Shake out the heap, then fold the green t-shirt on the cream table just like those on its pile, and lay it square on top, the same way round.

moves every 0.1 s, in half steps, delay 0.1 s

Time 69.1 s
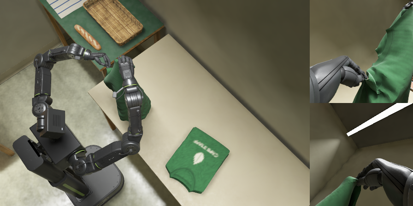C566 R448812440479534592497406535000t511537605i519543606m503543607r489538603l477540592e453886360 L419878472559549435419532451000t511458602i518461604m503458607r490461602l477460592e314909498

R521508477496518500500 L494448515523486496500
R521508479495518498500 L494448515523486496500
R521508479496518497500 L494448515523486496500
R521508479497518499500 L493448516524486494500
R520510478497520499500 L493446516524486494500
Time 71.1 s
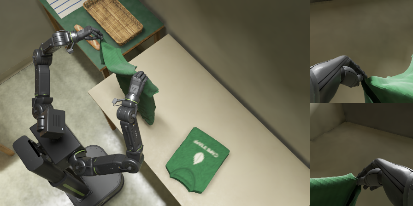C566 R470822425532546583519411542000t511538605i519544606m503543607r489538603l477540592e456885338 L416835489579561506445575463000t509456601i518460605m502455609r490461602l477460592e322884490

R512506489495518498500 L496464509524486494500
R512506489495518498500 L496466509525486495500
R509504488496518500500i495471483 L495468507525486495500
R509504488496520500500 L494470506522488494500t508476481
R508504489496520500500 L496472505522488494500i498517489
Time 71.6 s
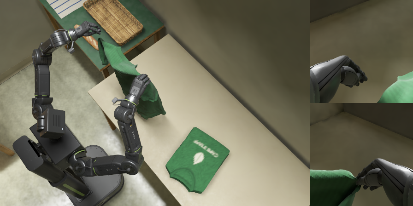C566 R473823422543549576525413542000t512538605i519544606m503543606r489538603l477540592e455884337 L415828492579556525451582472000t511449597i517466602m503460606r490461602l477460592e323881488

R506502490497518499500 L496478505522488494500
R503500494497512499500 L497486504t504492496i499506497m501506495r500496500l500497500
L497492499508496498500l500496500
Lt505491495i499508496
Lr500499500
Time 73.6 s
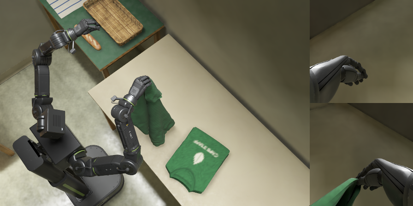C566 R475824421550550571529414541000t512538605i519544606m503543606r489538603l477540592e454883337 L415824494579550536455587479000t512453602i521461602m503458604r490458602l477456592e323880488

Lt496508503i501499501m500501500
hold
Lt496510503i501498501m501500500
Lt496511503m501499500
Lt496511503
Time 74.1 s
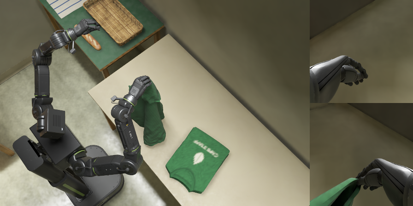C566 R475824421550550571529414541000t512538605i519544606m503543606r489538603l477540592e454883337 L415824494579550536455587479000t513454602i521460603m503459605r490458602l477456592e323880488

hold
hold
Lt495510502
Li501498501m500499500
hold
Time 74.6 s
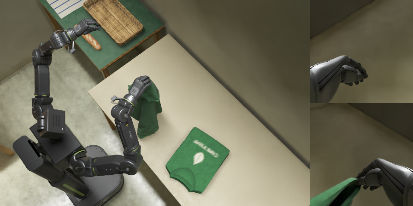C566 R475824421550550571529414541000t512538605i519544606m503543606r489538603l477540592e454883337 L415824494579550536455587479000t513454602i521460603m504459605r490458602l477456592e323880488

Lt495506502i501500500m499500500
Lt495506502
hold
hold
Lt496507502m501500500
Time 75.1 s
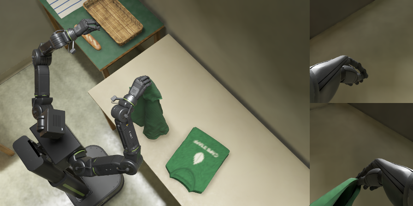C566 R475824421550550571529414541000t512538605i519544606m503543606r489538603l477540592e454883337 L415824494579550536455587479000t512455602i522460603m503459605r490458602l477456592e323880488

hold
hold
hold
Lt495506502
hold
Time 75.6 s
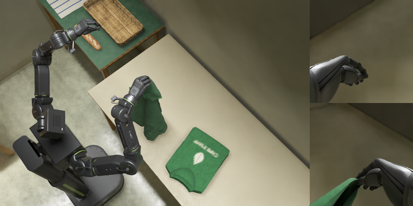C566 R475824421550550571529414541000t512538605i519544606m503543606r489538603l477540592e454883337 L415824494579550536455587479000t513455603i522460603m503459605r490458602l477456592e323880488

Lt495510502i500498500m500499500
Lt495510502
hold
Lt495506502i501500500m499500500
hold
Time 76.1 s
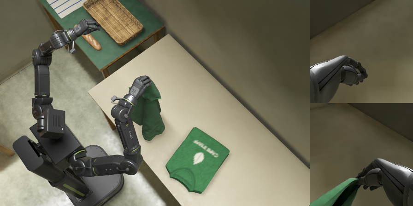C566 R475824421550550571529414541000t512538605i519544606m503543606r489538603l477540592e454883337 L415824494579550536455587479000t513456602i521459602m503459604r490458602l477456592e323880488

hold
Lt496509502i500499501m500499500
Lt496509502
hold
Lt496505502i500501500
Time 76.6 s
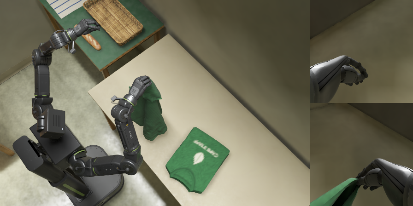C566 R475824421550550571529414541000t512538605i519544606m503543606r489538603l477540592e454883337 L415824494579550536455587479000t512456603i522459603m503460604r490458602l477456592e323880488

hold
Lt496509502i500499500
hold
hold
Lt496505502i499501500
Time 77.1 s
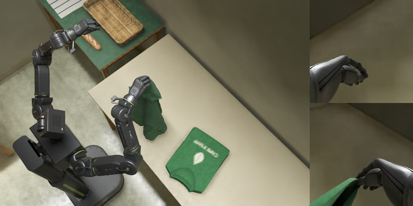C566 R475824421550550571529414541000t512538605i519544606m503543606r489538603l477540592e454883337 L415824494579550536455587479000t512456603i522459603m503460604r490458602l477456592e323880488

hold
hold
Lt496509502i500499500
hold
hold
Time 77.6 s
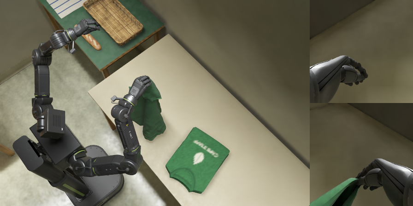C566 R475824421550550571529414541000t512538605i519544606m503543606r489538603l477540592e454883337 L415824494579550536455587479000t512456603i521459603m503459604r490458602l477456592e323880488

Lt496508502
hold
hold
hold
hold
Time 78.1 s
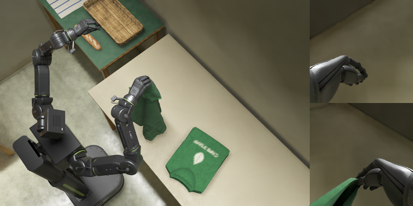C566 R475824421550550571529414541000t512538605i519544606m503543606r489538603l477540592e454883337 L415824494579550536455587479000t512457603i521459603m503460604r490458602l477456592e323880488

hold
hold
hold
hold
hold
hold
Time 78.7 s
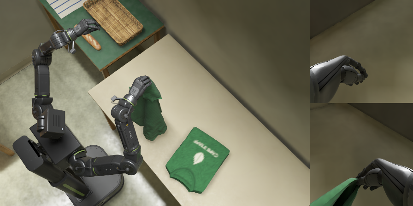C566 R475824421550550571529414541000t512538605i519544606m503543606r489538603l477540592e454883337 L415824494579550536455587479000t512457603i521459603m503460604r490458602l477456592e323880488

hold
hold
hold
Lm500498501
hold
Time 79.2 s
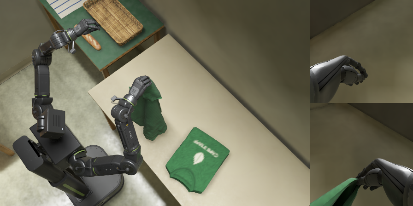C566 R475824421550550571529414541000t512538605i519544606m503543606r489538603l477540592e454883337 L415824494579550536455587479000t512457603i522458603m503459604r490458602l477456592e323880488

hold
hold
hold
hold
hold
Ri495471483
hold
hold
Li501500500
hold
hold
Lt496508502
Li500499500
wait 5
Li499500500m499498501
hold
hold
Lt497508502
hold
hold
R498498501502504499500 L498506497493500499500t497505501i500503499m499499501
R497496504503506498500 L499514494486500499500t497510502i501501499m500494501r499495501l499496501
R495496507503508496500 L499520494481500499500t497525504i501485503m499482503r498484502l498484502
R496494509503508496500 L499524494480500497500t497536503i502469502m498469502r499472501l499472500
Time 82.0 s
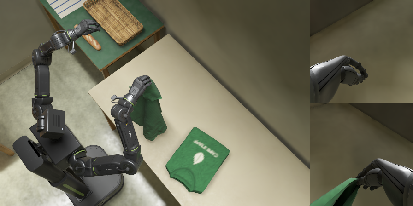C566 R475824422553549570529413539000t512538605i519544606m503543606r489538603l477540592e454883338 L415826493579552532455585473000t511464605i523457603m502453606r489452603l475451593e323881488

R496494509501508497500 L500526491480500497500t499535500i500471501m500471500r500473499l501474498
R497494511502508499500 L500528491480500497500t501521498i499479499m502482498r502482498l501485498
R495494512503508498500 L500530488478502498500i498490500m502492499r501491498l502494499
R495494512503510496500 L500532488479502500500t501503499i497496500l501497499e492510507
R497494511503510496500 L500534488479502500500t501501500i497499500l501498499e491510505
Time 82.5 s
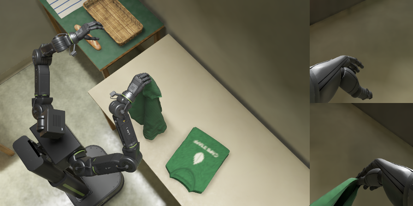C566 R475823425558547567530412536000t512538605i519544606m503543606r489538603l477540592e453881340 L416833491580555523456581460061t510497605i521424605m503424606r489424602l477425592e322884490

R497492511503508496500 L500536488481500499500t501500500i497500500
R496492514503508496500 L502538487480500497500t501500500
R497492515503508496500 L502538487480502497500
R499494514502510499500e492488514 L502540487478502498500t501500500
R497492515502508499500m502484491 L502542487478502498500t501499500i499500501m501500500
